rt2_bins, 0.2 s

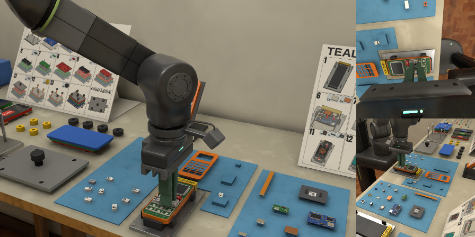R 363 -289 47, 0 0 -100, -100 4 0, 8. Camera -156 -531 454, 84 36 -40, 40 -92 1

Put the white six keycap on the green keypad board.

0 128 128 128 128 128 128 225
